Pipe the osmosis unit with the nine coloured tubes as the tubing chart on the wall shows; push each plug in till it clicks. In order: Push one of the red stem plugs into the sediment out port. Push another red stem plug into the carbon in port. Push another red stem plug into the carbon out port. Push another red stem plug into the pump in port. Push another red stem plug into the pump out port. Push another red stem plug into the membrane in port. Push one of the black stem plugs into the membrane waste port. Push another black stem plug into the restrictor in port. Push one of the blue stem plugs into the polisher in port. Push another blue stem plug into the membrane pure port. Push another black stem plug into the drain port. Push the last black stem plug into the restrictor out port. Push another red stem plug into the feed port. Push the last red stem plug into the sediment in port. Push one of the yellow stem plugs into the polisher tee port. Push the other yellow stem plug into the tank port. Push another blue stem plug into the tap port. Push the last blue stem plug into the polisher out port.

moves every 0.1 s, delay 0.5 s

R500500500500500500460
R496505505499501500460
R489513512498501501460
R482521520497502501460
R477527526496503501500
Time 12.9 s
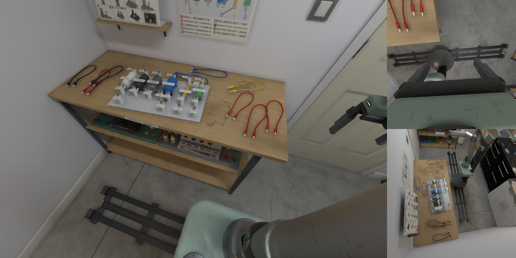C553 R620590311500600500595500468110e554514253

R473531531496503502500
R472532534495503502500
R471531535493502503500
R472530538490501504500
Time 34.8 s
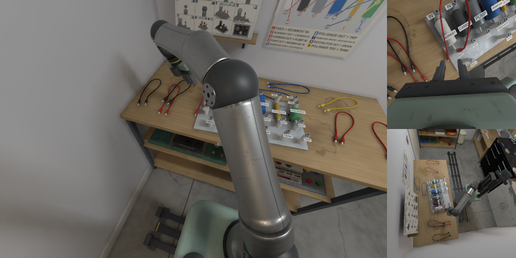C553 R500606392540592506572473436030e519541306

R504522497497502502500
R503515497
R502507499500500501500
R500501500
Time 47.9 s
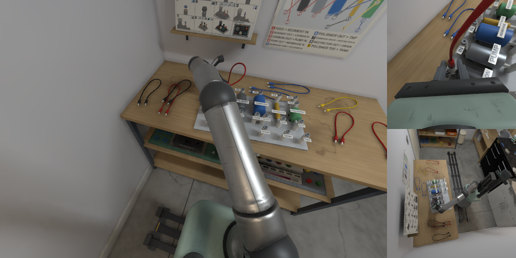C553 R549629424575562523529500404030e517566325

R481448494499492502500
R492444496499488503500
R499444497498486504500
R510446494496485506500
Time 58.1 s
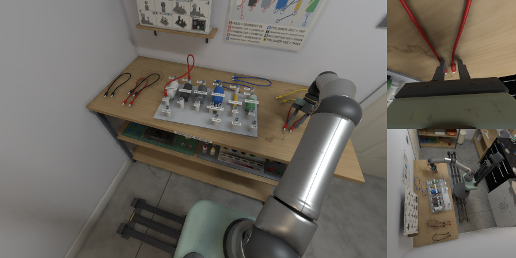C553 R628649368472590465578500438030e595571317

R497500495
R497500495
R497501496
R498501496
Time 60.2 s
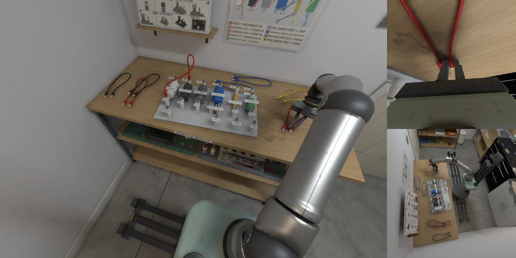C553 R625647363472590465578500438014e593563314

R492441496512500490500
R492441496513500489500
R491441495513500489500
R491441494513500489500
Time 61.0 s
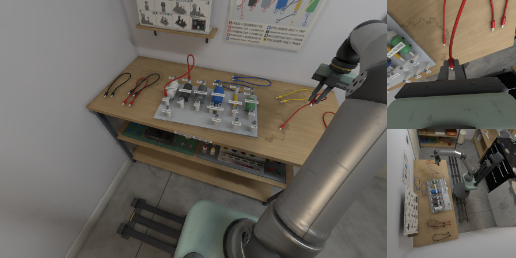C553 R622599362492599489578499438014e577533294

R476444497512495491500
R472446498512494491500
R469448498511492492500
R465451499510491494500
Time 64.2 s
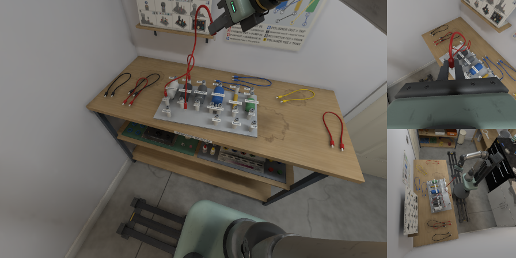C553 R514537360449564557573497569014e545514238

hold
hold
hold
hold
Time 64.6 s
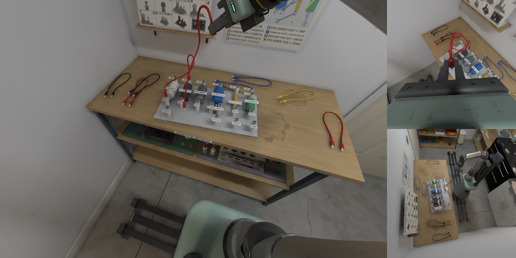C553 R514537360449564557573498569014e545514238

hold
hold
hold
hold
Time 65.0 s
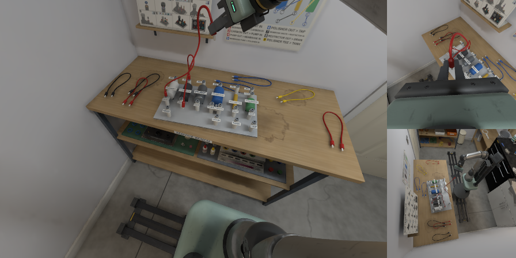C553 R514537360449564557573498569014e545514238

R500514500
R499530501
R499542501
R499549500
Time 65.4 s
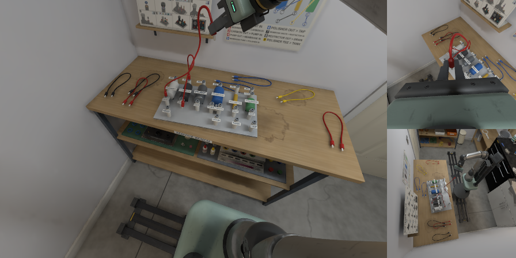C553 R514537360449564557573497569014e545514238

R500553500
R500554501
R500554501
R500554500
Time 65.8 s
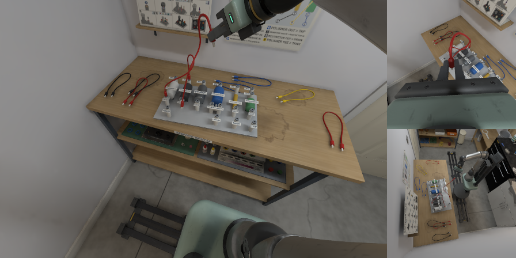C553 R514543361448564557573498569014e545514237

R499554500500500501500
R497553503501500502500
R493551510503500503500
R488548516505500504500
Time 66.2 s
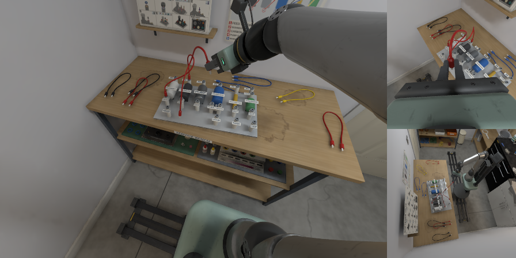C553 R514566361448564557572498569014e546514238

R482541525507500506500
R477532532509500508500
R473523539509501509500
R471514542509501508500
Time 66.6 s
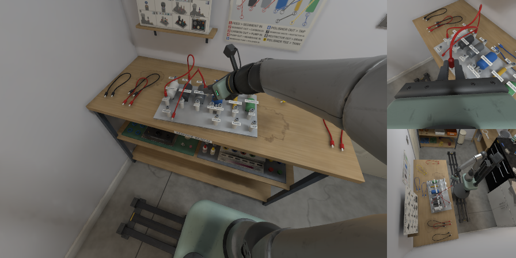C553 R513590362447563557573498569014e546514247

R470508543508500507500
R471505541507500507500
R474506535506500505500
R479509529504500504500e494518530
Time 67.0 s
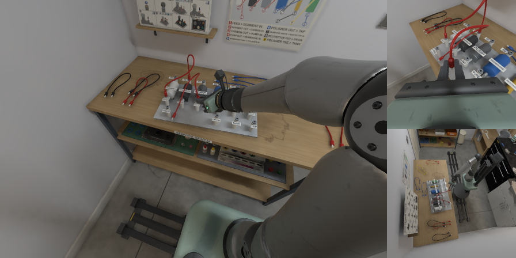C553 R506608372442553562572499569014e544517268

R484510521503500503500
R490509514
R494505507
hold
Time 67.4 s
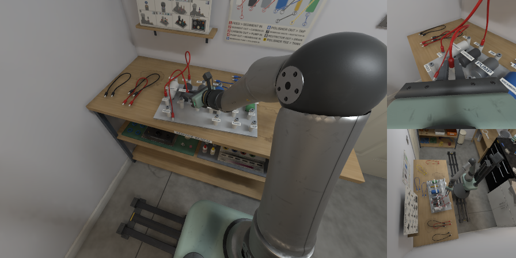C553 R493614390438540568573499568014e540525289

R500499500
hold
hold
hold
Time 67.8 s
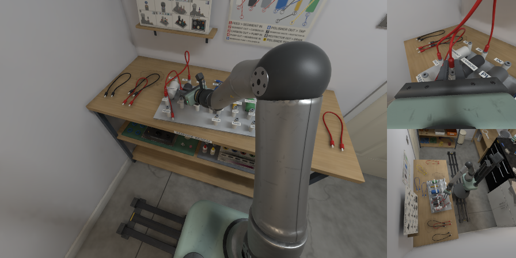C553 R486619399437534569573499568014e537531300

hold
R500502500501500501500
R500504500
R499505500501500502500
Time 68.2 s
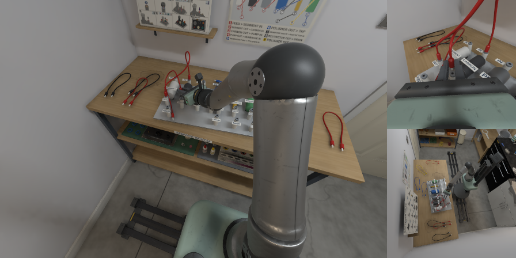C553 R486619400437534569573499568014e537532300

R499505500502500502500
R500505500
R500505500501500501500
R500505500501500502500
R499505500501500501500
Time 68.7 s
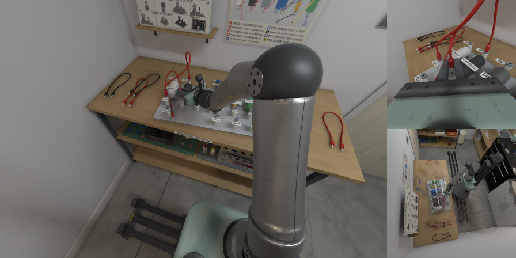C553 R486620400436533570573499568014e536533301

R500505500
R500506500
R500506500
R500505500
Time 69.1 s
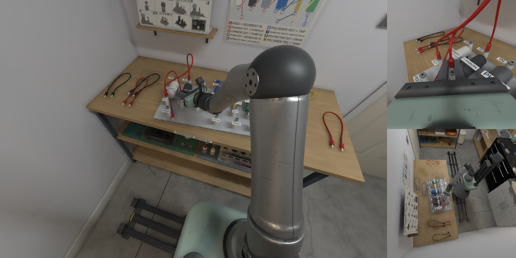C553 R486622400436530570573499568014e536534303

R500505500
R500505500
R500506500
R500507500
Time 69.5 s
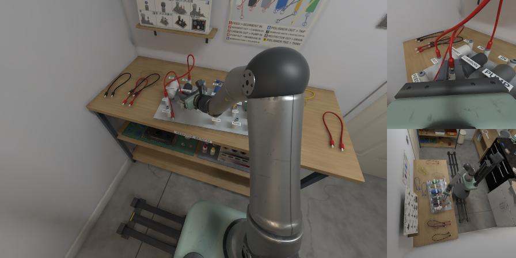C553 R485625400435529570573499568014e535536305

R499508500
R500508500
R500509500
R500511500
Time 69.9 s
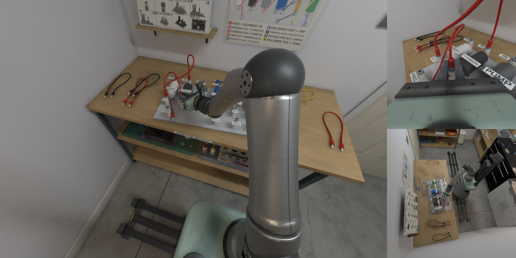C553 R485626400435529571573499568014e535537306

R500512500
hold
hold
R500506500
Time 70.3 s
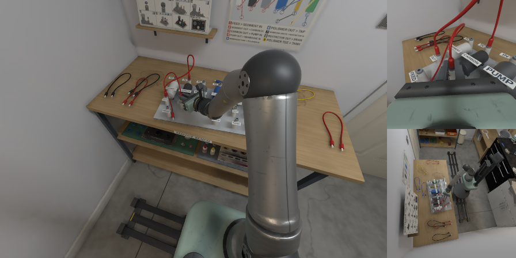C553 R485628400435528571573499568014e535538308

R500503500
R500501500
R500499500
hold
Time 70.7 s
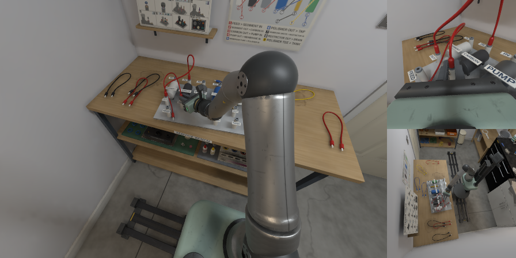C553 R485629400435527571573499568014e534539309

hold
hold
hold
R500498499
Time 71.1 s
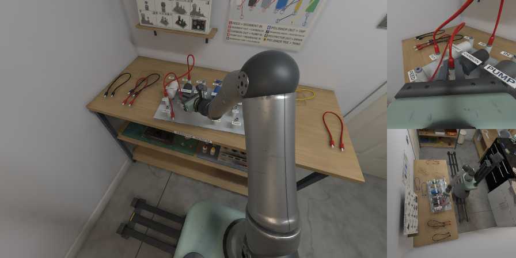C553 R485629400435529571573499568014e535538308

hold
hold
R500500500
hold
hold
hold
R500500500500500500513
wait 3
R501495499500500500514
